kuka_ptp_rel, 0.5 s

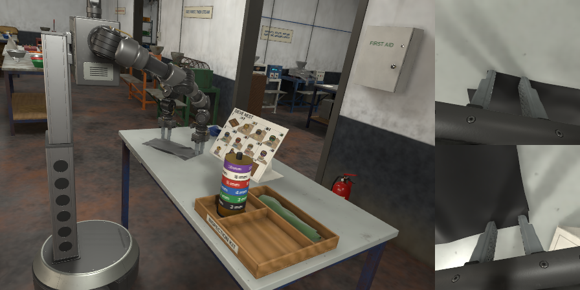R joints 71 -5 -126 39 -53 12 26, 586 -95 14, 0 0 -100, 88 47 0, 33. L joints 70 19 -115 82 -56 -15 3, 474 172 14, 0 0 -100, 50 -87 0, 36. Torso joints 884. Base. Camera -119 -1567 654, 46 82 -34, 89 -45 12

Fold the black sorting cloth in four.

R: PTP_REL {A1 -0.03, A2 -0.12, A3 -0.07, A4 -0.28, A5 -0.04, A6 0.18, A7 -0.09}
L: PTP_REL {A1 -0.01, A2 0.27, A3 0.01, A4 0.35, A5 0.21, A6 -0.33, A7 -0.07}
L: GRIP(34.9)
